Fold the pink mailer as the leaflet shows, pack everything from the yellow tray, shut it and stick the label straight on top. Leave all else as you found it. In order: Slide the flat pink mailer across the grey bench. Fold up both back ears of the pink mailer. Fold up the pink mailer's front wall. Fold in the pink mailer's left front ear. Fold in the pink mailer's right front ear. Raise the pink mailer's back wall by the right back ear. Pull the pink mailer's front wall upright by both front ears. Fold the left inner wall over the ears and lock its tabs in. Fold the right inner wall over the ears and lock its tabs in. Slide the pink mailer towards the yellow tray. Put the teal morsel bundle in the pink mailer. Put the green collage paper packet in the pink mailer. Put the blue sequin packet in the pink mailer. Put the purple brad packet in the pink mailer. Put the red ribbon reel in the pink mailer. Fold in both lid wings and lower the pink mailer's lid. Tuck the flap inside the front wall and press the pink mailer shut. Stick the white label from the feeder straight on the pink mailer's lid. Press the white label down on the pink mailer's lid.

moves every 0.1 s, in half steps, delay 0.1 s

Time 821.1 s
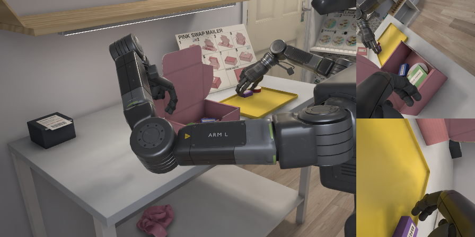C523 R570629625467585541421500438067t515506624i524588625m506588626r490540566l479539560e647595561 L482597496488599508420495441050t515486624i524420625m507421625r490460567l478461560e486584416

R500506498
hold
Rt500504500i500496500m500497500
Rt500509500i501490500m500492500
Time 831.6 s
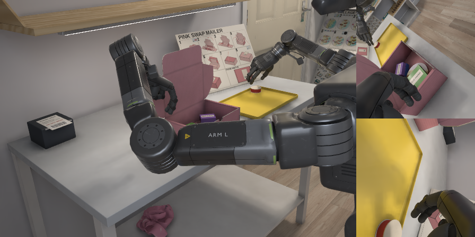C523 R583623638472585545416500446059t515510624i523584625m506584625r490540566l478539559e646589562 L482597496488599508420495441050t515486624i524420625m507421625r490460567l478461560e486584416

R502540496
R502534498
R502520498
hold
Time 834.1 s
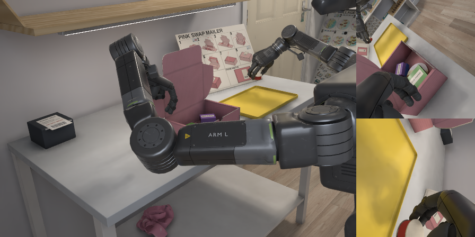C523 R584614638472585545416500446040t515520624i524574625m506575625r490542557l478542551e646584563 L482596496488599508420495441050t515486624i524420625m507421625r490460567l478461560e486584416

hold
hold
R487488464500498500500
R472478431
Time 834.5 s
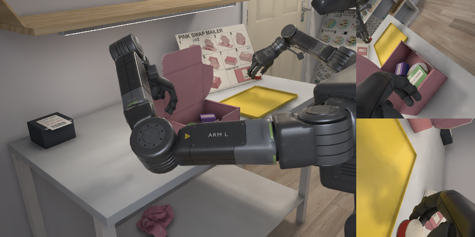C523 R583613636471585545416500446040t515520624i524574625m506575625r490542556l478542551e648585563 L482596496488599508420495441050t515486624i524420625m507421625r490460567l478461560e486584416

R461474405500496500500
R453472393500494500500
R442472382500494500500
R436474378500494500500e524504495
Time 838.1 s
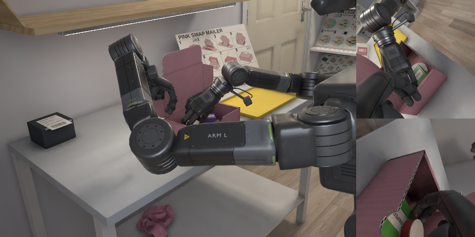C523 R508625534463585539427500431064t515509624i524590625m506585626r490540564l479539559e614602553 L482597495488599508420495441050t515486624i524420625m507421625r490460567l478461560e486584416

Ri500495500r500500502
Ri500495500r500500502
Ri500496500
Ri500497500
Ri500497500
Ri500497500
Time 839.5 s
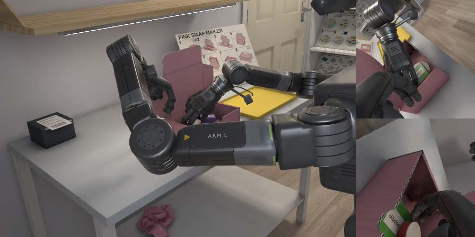C523 R509620535463584539427500431060t515509624i524583625m506585626r490540566l479539559e614599554 L479597496496600507428502431042t515483625i524426625m506425625r490460567l478461560e486585416

R508406502496502498500t500503500i500497500m500497500 L462490507499448464500t500496500i499505500m500505500
R543424533484512501500t500508500i500491500m500491500 L466484507499446464500t500496500
R584456565468524501500t500512500i500488500m500488500 L470482509501446464500t500496500i500503500
R607478587458532499500t500511500i500489500m500488500 L474482511501448466500r500500499e497504482
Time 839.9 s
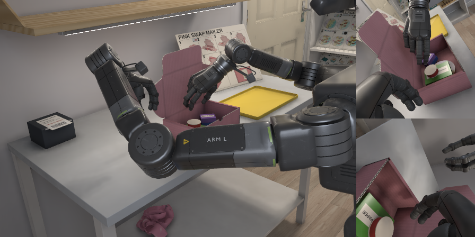C523 R516606540466588533422494437046t515516624i524576625m506577626r490540566l479539559e619594557 L472594497520598509460517410033t515478625i523430625m506430625r490460567l478461560e486586414

R609476593456536499500t500509500i500495500m500494500 L476480513501448466500t501491498i500505499m500505499r500500498l501499498e497502480
R603476591454538499500t500503500i500497500m500496500 L476480511499448466500t500498500i500501500m500501500r500500499l501500500
R599476593450540500500t500499500i500501500m500499500e598498509 L476484511501446464500i500499500
R589476591448540500500t500503499i500497500m500497499e584494505 L480486513501446464500t499503501m500498501r500500501
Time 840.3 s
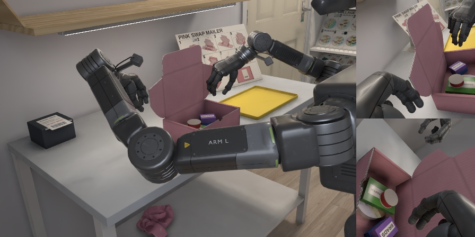C523 R537602558472596510409478465032t515523625i524570625m506570626r490540566l479539559e641595561 L467591500538590520500522402027t515474624i524432625m506432625r490460565l479461559e485587409

R575476586450540502500t500502500i500499500m500500499 L486488514501448464500
R560478578450540500500t500504499m500498499 L491488516501448464500t500501500
R546478573450540500500t499500500i500501500m500501500 L493490516501448464500
R532476567448540500500 L497494516501446464500
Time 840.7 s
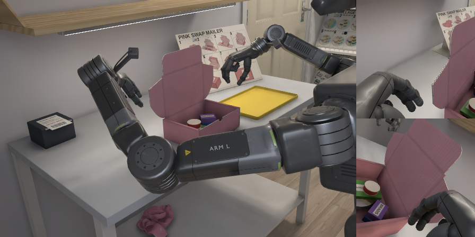C523 R550597574472594484404471500028t515526624i524569625m506568625r490540566l479539559e652594561 L465588504549579537540517410030t515476625i524431625m506431625r490460566l479461559e485590404

R518478561450540500500 L501498518501446464500
R504478554450542500500 L507500522501448464500
R489480546450540500500 L509502522501452466500
R473480541450540502500 L506502514501468478500e500498490
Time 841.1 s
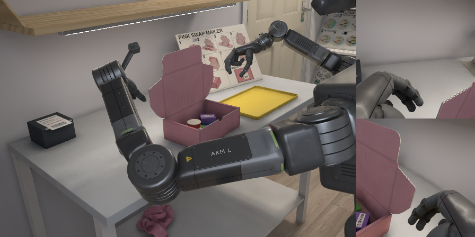C523 R551593585464584460409478537030t515525624i524569625m506569625r490540566l479539559e651593561 L466588510550566555572503430030t515476624i524431625m506431625r490460566l479461559e486592400

R459482533450540502500 L502500504500486490500
R443482526452542500500
R435482518454538499500
R454488509470526501500
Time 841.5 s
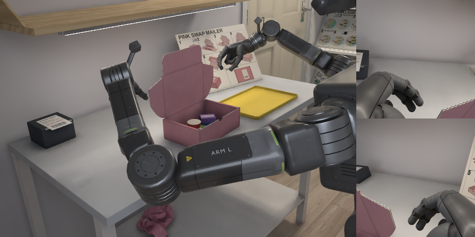C523 R540589590451568445423496564030t515525624i524569625m506569625r490540566l479539559e641592562 L466588510550564558576500435030t515476624i524431625m506431625r490460566l479461559e486591399

hold
R500496500 L504496498
R504496498
hold
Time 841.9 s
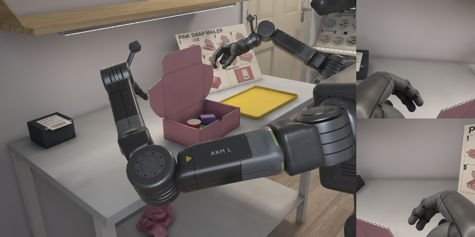C523 R537588590448565444427500568030t515525624i524569625m506569625r490540566l479539559e640591562 L466588510550564558576500435030t515476624i524431625m506431625r490460566l479461559e486591399

hold
hold
R500498496
hold
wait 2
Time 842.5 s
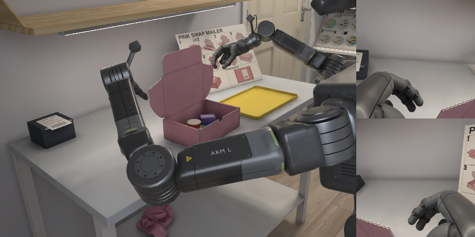C523 R537588590448565444427500568030t515525624i524569625m506569625r490540566l479539559e640592562 L466588510550564558576500435030t515476624i524431625m506431625r490460566l479461559e486591399

R485498482t500502500i500498500m500498500 L514498514t500497500i500502500m500502500
R471498469t501503500m500499500e486496500 L529498531t500495499m500502499
R465498459t501512498i499494499m500495499r500501498l500501498 L537498539t501486497i499506499m500507498r500500498l500499498
R467496463500500500500t500503500i500496500m500497500r500500501l500501500 L533498535t500497500i500504500m500503500r500500499l500499500
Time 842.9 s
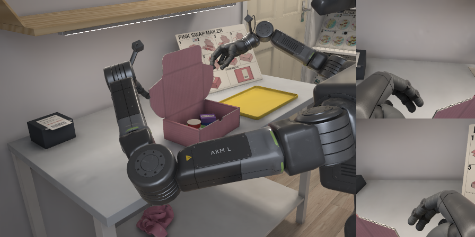C523 R533589586448565444427500568026t515527624i524568625m506568625r490540566l479539559e638591562 L469588514550564558576500435025t515472624i524432625m506433625r490460566l479461559e486591402

R469496463t500505499i500497499m500497499r499500500 L533498533t500494498i499503499m500503499
R471496465t501511496i499493498m500494498r500500498l500500498 L531496531t499504502i500499501m500500501r500500501l500501501
R481498477t500501501i500497501m500497501r500500501l500499501 L523496521t500500501i500503501m500504501l500501501
Rr500500501 Lm500503501
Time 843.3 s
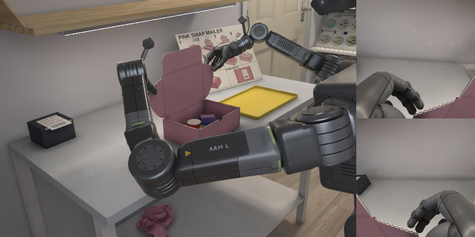C523 R527588579448565444427500568010t516537622i523561624m506562623r490540564l478540558e635592561 L475588521550564558576500435017t515468624i523435625m506436625r490460566l479461559e486592407

R502498498t499496503i501499502m500498502r500500502 Lt500496500i500506500m500505500
Rt500501501i500495500m500496500 Lt500496500i500507500m500506500
Rt500504500i500493499m500495500 Lt500496500i500506500
Rt500505500i500493499m500495500 Lt500496500i500506499m500505500
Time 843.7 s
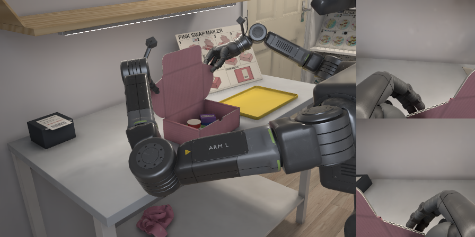C523 R526588579448565444427500568010t515534624i524558626m506559625r490540566l478539560e635592561 L476588522550564558576500435008t515465624i524442626m507443626r490460566l478461560e486592407

Rt500505500i500494500m500495500 Lt500496500i500506499m500506500
Rt500504500m500495500 Lt500496500
Rt500501500i500499500 Lt500499500i500501500m500501500
Rt501512495i498495497m500496497r500500498l501500498 Lt501488496i499504498m499504497r500500499l500499499
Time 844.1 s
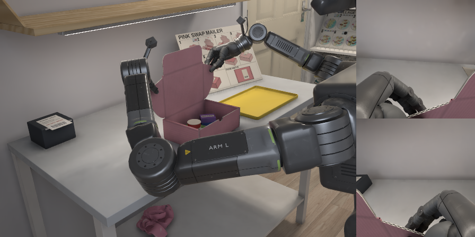C523 R527588579448565444427500568001t515538625i524553626m506554626r490540566l478539560e635592561 L476588522550564558576500435000t515463625i524447626m507447626r490460566l478461560e486592407

Rt502522490i497490495m499492494r500500497l501500497 Lt502478491i497509496m499509494r500500497l501500497
Rt503528487i497487494m499489493 Lt503472487i497513494m499513492
Rt503526488i497486494r500500497l501500497 Lt503474488r500500497l501499497
R504496498500504500500r500500497 L502496498500496500500t503474488i497514494m497513493r500500497l501499497
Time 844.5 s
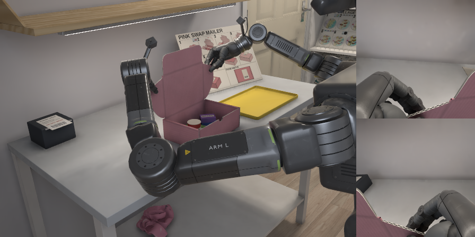C523 R526589579448565444427500568000t515540624i524553625m506553624r490540563l479539557e635592561 L476589522550564558576500435000t516460624i524448625m509448625r490460563l479461557e486592407

R506496494500522500500l501501497 L508496494500476500500
R512498490500542500500r500500497 L514498490500456502500r500500497l500500498
R515498482500556500500 L520498485500444502500
R515498480500558500500r500501497l500500498 L522498487500442500500i496512494r500499497l500500498
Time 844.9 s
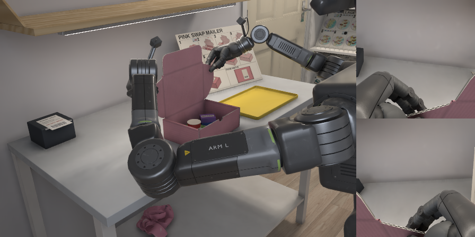C523 R527589578439565455441500581000t515540624i523552625m506554625r490540560l479540554e642592562 L477588521537565567587500451000t515460624i525449625m505447625r490460560l479460554e486591404

R513498478500558500500 L522500489500440498500
R511498476500556500500i497488494m499487492r500501498l500501498 L526498491500442500500i496511495m500515492r500499498l500499498e503498542
R509498470500548500500 L532498493500452500500e504496548
R507498466498538500500t506524489m500484492r499501499l500501499 L536498495500462500500t506474488m499517490r500499499e506496550
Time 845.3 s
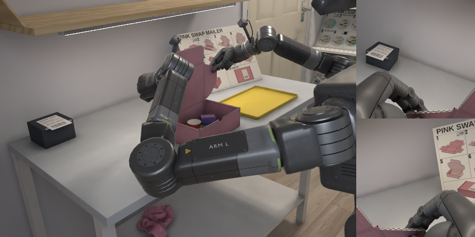C523 R530588575426565482476499597000t513541623i523551625m504556626r490541558l479540552e643592562 L480588519508565576599501489000t514459624i524450625m509446626r490459557l479459552e486591410

R505498462498532500500 L538500501500468498500e508498554
R499498462498526500500 L536498505500474500500
R495498472500516500500r500501499l500501499 L528500505500486500500t508476489i496512494m499519489r499499499l500499499
Ri496486493m502487492
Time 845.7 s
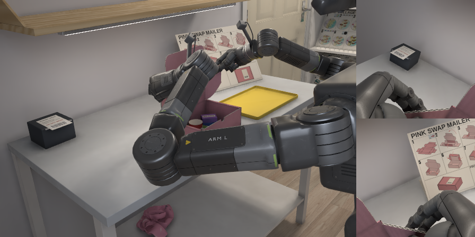C523 R531588570423564499498500600000t514541623i524553625m503554625r490541557l479541551e637593561 L485588518491564576599501511000t513459623i524448625m504446626r490458557l478459552e487591419

R496498492 L508500504500500498500i496515493m500517491
hold
Ri498484493m499489494r500501500
hold
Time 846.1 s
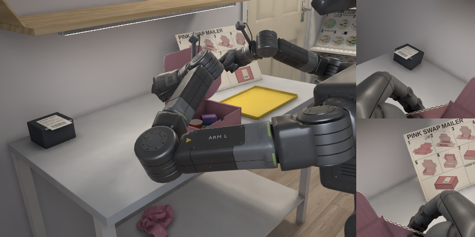C523 R531588570424564500500499600000t514541623i522553625m507553624r490542556l478542551e637593561 L486588518490564576599500513000t514459623i523447625m507447626r490458556l478458551e487591419

R494498484498504500500t504519492i498488495m498492496 L514500508498496500500t506481492i498512495m498513493
R487498466498518500500t502515494i494490496m498494497 L531500517498482500500t506485494i498510496m498511494
R479498453500524500500t501512495i494491496m499495498e434494492 L543500527500476498500t506488496i499508497m498509495
R473498453500520500500t501509497i497491497m500497499e430492488 L545500533500480498500t505490497m499508496r500499500
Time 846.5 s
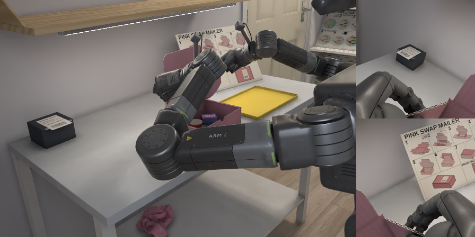C523 R530588567424564506509500600000t516540624i524555626m506553624r490543556l478542551e630592560 L488588520483564575598501521000t515460624i523446626m506448625r490458556l478458551e489590428

R475500463500512498500t501509497i498491497m500498500e446494490 L533502527500488500500t504490497i499508497m500505498
R481500473t499508498m500499500 L523502519t500490497m501503499
Rt496507498i498489496 Lt497491497
R490502488t495506498 L510502510498506498500t495492497
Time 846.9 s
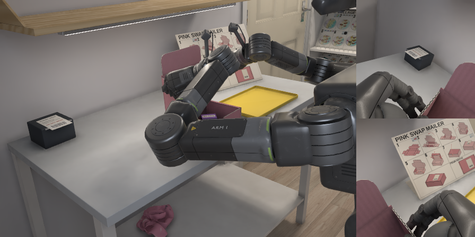C523 R527588563425564515519499598003t519539624i524560627m506555626r490543556l478542551e624591559 L492588523476563573595501531002t521461625i525442627m506447625r490457556l478458551e492590434

Ri499488496 Lt494493497m500504498
R490502488t495505498m500498499 Li497511497m500503499
Rt494505498l500500501 Lt493493498
Li498510497
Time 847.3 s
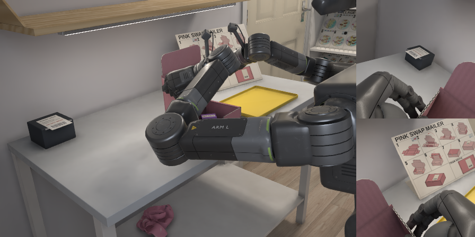C523 R527588563425564515519500598004t519539624i524560627m507555626r490543556l478542551e623591559 L492588523476564573595501531003t520462624i524442627m507447625r490457556l478458551e492590435

L508502508l501500501
Lr500500501
R501506482 L518508499t494493497
R515514472r500500501 L530516487
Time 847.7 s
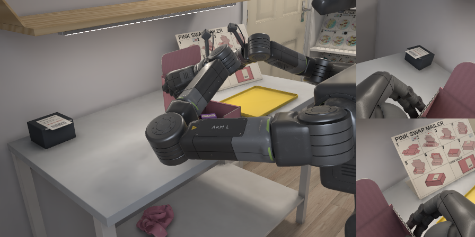C523 R528588562425564515519500598005t518538624i524560627m507555626r490543556l478542551e624591559 L493588523476564573595501531003t519463625i524442627m507447626r490457557l479458552e492590435

R527524465 L539524479
R529528465 L541530479e500516494
R525534467 L539536481
R521538469 L533540483m499501499l500501500
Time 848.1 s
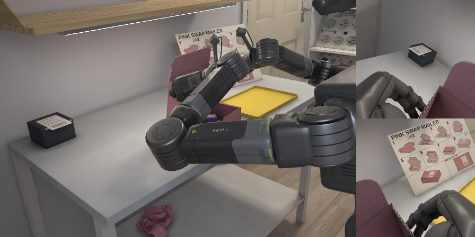C523 R534592557424563515518499598005t515537624i525560627m507554625r490543557l478542552e628595559 L499592517476563574595501531004t515464625i525442627m507448626r490457557l479458552e492593433

R519542469m499500500e520518497 L532544485
R517546471e520518497 L530546485
R515548474t500506499m500498499e520520497 L528548487e502518490
R513550476e518524495 L526552489e500516490
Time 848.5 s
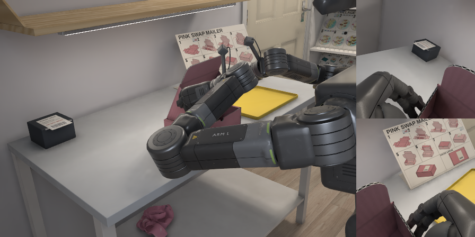C523 R539600553424563514518499598006t515536625i525560627m506554625r490543557l478542552e633599559 L504600513476563574595501530005t515464625i525441627m506448625r490457557l478459552e492597431

R511550480e518524495 L522550491e502516490
R509548482e518524493 L518548493t501492498i497512496m500503499r500501500e504522490
R508548486e518522493 L514548494e504524488
R506546488e516520494 L512546496e504522488
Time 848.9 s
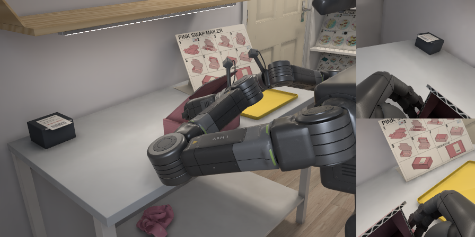C523 R542609550424564514518500598005t515535625i525559627m506552624r490543557l478542552e636603558 L507608511476563574595501530005t515465625i525442627m506449625r490458557l478459552e493601429

R502536490 L510536496
Rt501509497 L506520500
R498506494
hold
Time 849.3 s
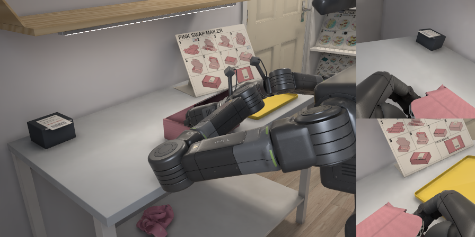C523 R543613550424564514517500598005t516536625i525559627m506552624r490543557l478542552e638605557 L508612511477563574596500530004t515465625i525442627m506450624r490458557l478459552e493603427

hold
Rt500505499i498493498 L502506502t500488497i497513496l501500501
R500502494t500501500i500498500 L498506502t501479493i496517494m500505498r500500501
R511498484t500499500i500501500m500501500 L496506502t503470487i495521491m499509495
R523490473 L494506502t503469486r500499499l500499499
R533482471502496496500t499499500 Lt503470487
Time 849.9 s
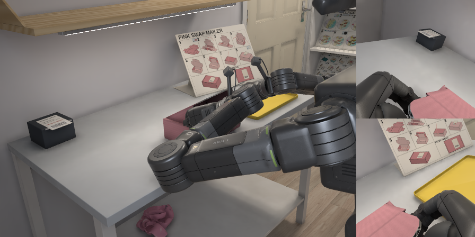C523 R545612547424564513517500599008t516534625i525561627m506552624r490543557l478542552e639605557 L507612511477563574595500530000t516463625i525444626m506451624r490458558l479459552e493603427

R537472477506492492500t499499499i500500499m500502500 Li495520491r500499498
R542454499517480479500t499495499i499504499m500507500r500500501l500500501e535450519 Lt502472488
R545436519529468465500t500490499i500510499m500513501r500500502l500498503e553424524
R547426533535464459500t500486499i499513498m500517501r500497504l500499503e567416520 Li503514493m500509495
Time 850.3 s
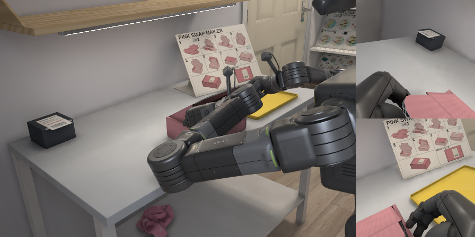C523 R554604547431572512504487599018t515529625i525565626m506559624r490543558l478541553e645597561 L506612511477563574596500529000t515462624i517448625m505451624r490457556l478458551e493603427

R543424533535462459500t500499500i499499499m500504501r500499504l501498505
R525416529533460471500t500499500i499499500m500504501l500500503
R501406528532454485500t500497500i500503500m500506500r500500502l500500502 Lt498472487
R471394527528450501500t500489500i500512500m500514500r500500502l500500502
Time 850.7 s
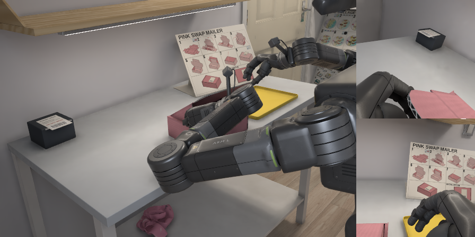C523 R559588553444582513472467590031t515524624i524569626m507569625r490542562l478540557e657584562 L506613511477563574596500529000t519462625i526448625m507451624r490457556l478458551e493603426

R449390524526446511500t500499500i500501500m500502500e524470497
R428404500522450513500t500497500i500502500m500503500r500500502
R413426475516456513500t500494500i500505500m500505500 Lt496472487i494514494m498507496
R400458443512462512500t500487500i500513500m500513500
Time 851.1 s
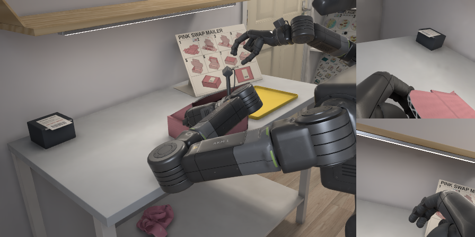C523 R546569554435576504447451570044t515517625i524576626m507576625r490541565l478540559e655579563 L507612511477563574596500529000t519462625i525448625m506451624r490457556l478458551e493603427

R398484423508472510500t500487500i500513500m500513500r500499501l501499501e400506505
R395500409506476508500e390506499
R399500411504478506500r500499501
R436500442502486504500
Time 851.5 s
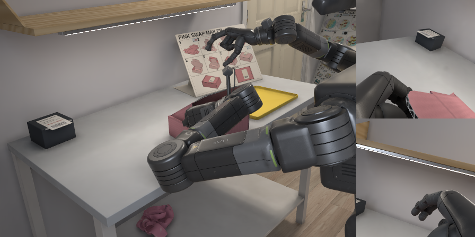C523 R525567537432573495438445556069t515505625i524588626m507589625r490540566l479539560e635580563 L506612511477563574596500529000t517462624i523447625m505451623r490457556l478458551e493603427

R475498477
R500498496 Lt497473487i497515493
hold
hold
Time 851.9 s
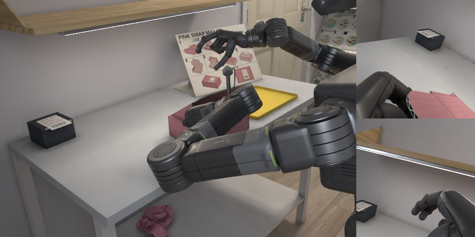C523 R522567534431572494438445555070t515504624i524589626m507589625r490540566l479539560e631581562 L507612511477563574596500529000t517461624i521447625m504451623r490457556l478458551e493603427

B504500500
Lt496473488 B513500500
B521500500
B521500500
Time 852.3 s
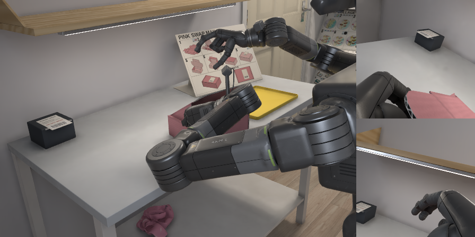C523 R519567537431572494438444555070t515504624i524589626m507589625r490540566l479539560e628581565 L504612513477563574596500529000t516461624i521448625m504451623r490457556l478458551e489603430

B512500500
Lt497473487m501507497
hold
hold
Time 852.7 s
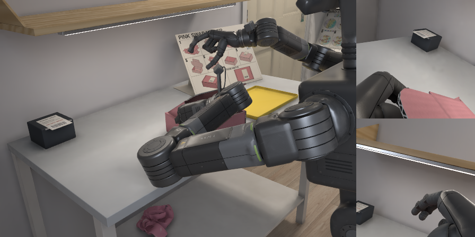C523 R517567539431572494438444555070t515504624i524589626m507589625r490540566l479539560e626581567 L501612516478563574596500529000t515461624i521448625m506450624r490457556l478458551e487603432

hold
hold
hold
hold
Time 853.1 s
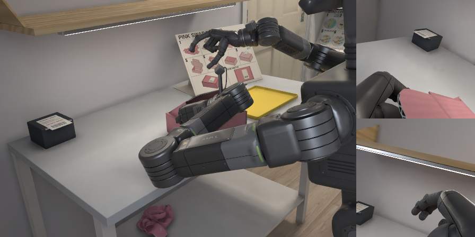C523 R517567540431572494438445555070t515504624i524589626m507589625r490540566l479539560e626581567 L501612516478563574596500529000t515461624i521448625m506450624r490457556l478458551e487603432

R510518488496512496500 L500498498500500500500
R517536477494524494500 Lt496473487
R523546471492530494500
R525544471492530494500
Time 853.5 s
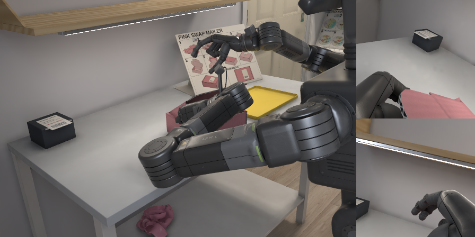C523 R519573537433574500444448565070t515504624i524589626m507589625r490540566l479539560e622583567 L501612516477563574596500529000t515461624i521448625m506450624r490457556l478458551e487603432

R525546473492532492500
R523544473492530492500
R517538477492520492500e468504491
R511532484492512492500 L502500500
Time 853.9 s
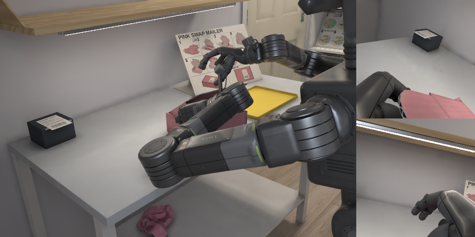C523 R524582532437577508455455577070t515504624i524589626m507589625r490540566l479539560e615585564 L501612516477563574596500529000t515461624i521448625m506449624r490457556l478458551e487603432

R510526488490504492500
R508522488490502494500
R506514492494500496500
Rt499496500
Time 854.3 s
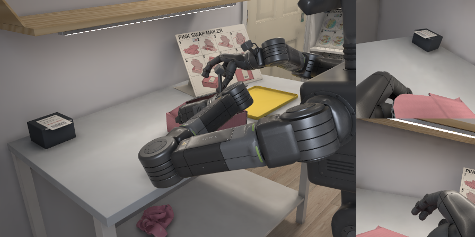C523 R525587530440580505456461581066t516509625i524589626m507589625r490540566l479539560e614587564 L501612516477563574596500529000t514461624i521448625m506449624r490457556l478458551e487603432

Rt499494500
hold
R500504498t498492499
Rt498492499 Lt498486495i500507497m499504498
